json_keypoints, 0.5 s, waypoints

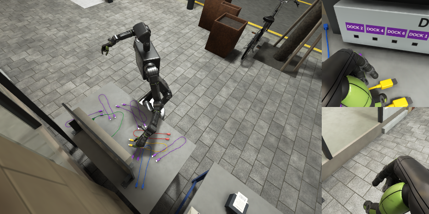R 395 -449 184, 40 46 -79, 75 -67 -1, 18, tips 15 23 125, 15 69 125, 6 44 74, -10 40 66, -21 39 60. L 342 663 44, 51 -33 -80, -53 -85 1, 18, tips 15 -24 124, 15 -71 125, 7 -43 74, -10 -40 66, -22 -39 60. Base. Camera 378 1156 1310, -26 -51 -82, -93 35 8
{"right": {"points": [347.2, -503.5, 279.8, 381.0, -436.0, 184.6, 409.5, -461.4, 184.4], "thumb": [14.9, 23.3, 124.7], "index": [15.4, 69.3, 125.1], "middle": [6.2, 43.6, 74.0], "ring": [-10.1, 40.2, 65.9], "little": [-21.4, 39.1, 59.7]}, "left": {"points": [280.9, 702.5, 139.9, 331.5, 647.3, 44.1, 351.7, 679.6, 43.8], "thumb": [14.8, -23.7, 124.3], "index": [15.3, -70.6, 125.2], "middle": [6.5, -43.1, 73.7], "ring": [-10.2, -40.3, 65.7], "little": [-21.8, -38.8, 59.6]}, "base": [0.0, 0.0, 0.000]}

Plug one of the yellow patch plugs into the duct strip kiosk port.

{"right": {"points": [346.9, -503.5, 279.9, 380.8, -436.1, 184.7, 409.2, -461.4, 184.4], "thumb": [15.2, 23.3, 123.8], "index": [15.2, 69.5, 125.1], "middle": [5.9, 43.7, 73.2], "little": [-20.8, 38.6, 59.5]}, "left": {"points": [293.5, 703.3, 134.1, 345.7, 650.5, 38.4, 363.0, 678.4, 38.1], "thumb": [14.8, -27.7, 124.3], "index": [15.3, -66.6, 125.2], "middle": [6.5, -43.2, 73.9], "ring": [-10.2, -40.4, 65.5], "little": [-21.2, -39.2, 59.4]}}
